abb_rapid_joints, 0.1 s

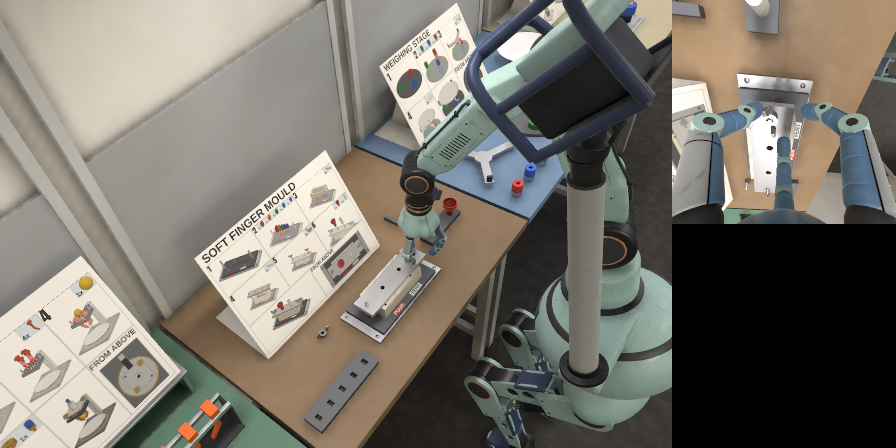R joints -23 6 127 -6 36 -128, 315 139 86, 0 1 -100, -91 41 0, 49, tips 0 -35 147, 27 15 147, -27 15 147. Torso joints 161. Base. Camera -185 866 1146, 50 -47 -73, -77 -63 -12
MoveAbsJ [-22.5,6.1,127.4,-6.3,35.8,-128.5], vmax, fine, tool0;
g_MoveTo 48.7;
Set_thumb [0.0,-35.1,147.3];
Set_index [26.7,15.4,146.7];
Set_middle [-27.1,15.3,146.9];
Set_torso [160.6];
Set_base [0.0,0.0,0.0];

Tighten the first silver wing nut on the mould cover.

MoveAbsJ [-22.6,6.1,127.3,-6.4,36.0,-128.1], vmax, fine, tool0;
g_MoveTo 45.8;
Set_thumb [0.0,-31.0,147.3];
Set_index [24.7,14.5,146.7];
Set_middle [-24.6,14.3,146.9];
Set_base [0.1,-0.1,0.0];
